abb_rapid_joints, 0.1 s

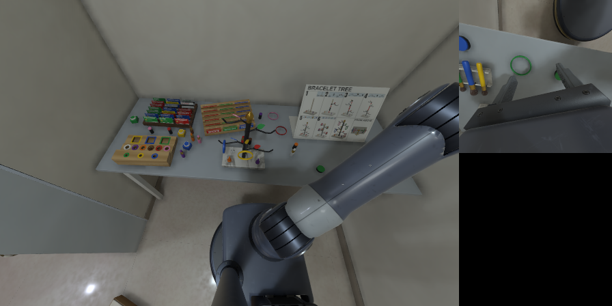R joints 58 47 78 0 56 100, 325 -430 116, -1 0 -100, -37 93 0, 84. Torso joints 510. Base. Camera 10 151 742, 54 -1 -84, -1 -100 0
MoveAbsJ [58.2,47.1,77.5,-0.5,55.6,100.5], vmax, fine, tool0;
g_MoveTo 83.7;
Set_torso [510.3];
Set_base [0.0,0.0,0.0];

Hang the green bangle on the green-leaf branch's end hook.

MoveAbsJ [55.2,49.6,74.8,-8.9,57.2,104.2], vmax, fine, tool0;
Set_base [0.0,0.1,0.0];
